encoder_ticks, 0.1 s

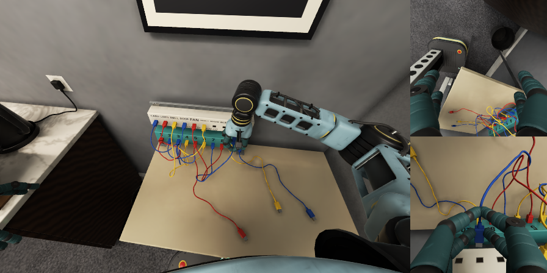R joints 64 47 -67 111 73 -99 -13, 447 -177 981, 3 -1 -100, 32 95 0, 0, tips 19 -2 131, 19 7 132, -19 14 130, -19 -12 130. L joints 74 114 -80 120 109 -79 -167, 303 439 1021, 5 -26 -96, 99 16 1, 112, tips 19 66 131, 19 -66 131, -19 -66 131, -19 66 131. Torso joints 751. Base. Camera 128 -11 1446, 63 -11 -77, -17 -99 0
2775,2588,1290,3313,2879,926,1905,0,19,-2,131,19,7,132,-19,14,130,-19,-12,130,2890,3350,1143,3409,3284,1149,144,112,19,66,131,19,-66,131,-19,-66,131,-19,66,131,751,0,0,2048

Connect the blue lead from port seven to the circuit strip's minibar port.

2782,2573,1286,3259,2868,938,1843,0,19,26,111,19,-33,99,-19,-24,105,-19,25,104,2890,3350,1143,3409,3285,1149,144,112,19,66,131,19,-66,131,-19,-66,131,-19,66,131,751,0,0,2048
